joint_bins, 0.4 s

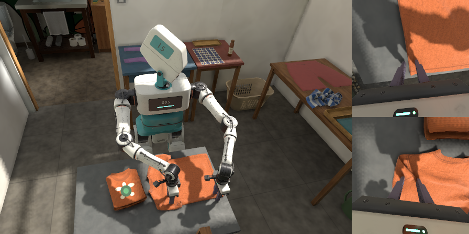R joints 81 8 -86 55 81 -87 -43, 574 -55 825, 0 0 -100, -100 -1 0, 42. L joints 82 21 -87 50 84 -85 -61, 614 207 818, 0 0 -100, -100 0 0, 32. Torso joints 323. Base. Camera 1205 -251 2069, -70 21 -68, 24 97 6

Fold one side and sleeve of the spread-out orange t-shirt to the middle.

126 127 127 125 127 130 126 83 125 127 128 125 127 131 126 64 128 128 128 128
